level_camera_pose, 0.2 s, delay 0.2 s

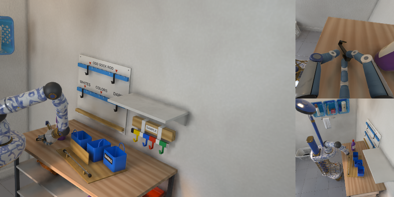R -601 914 1774, -65 56 51, 75 34 57, 18, tips 0 -23 147, 12 6 147, -13 6 147. Base. Camera 1759, 3 30 95, 99 -11 0
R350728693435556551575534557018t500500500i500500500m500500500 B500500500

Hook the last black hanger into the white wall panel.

R351728695441557557558480579003i491499496m509499496
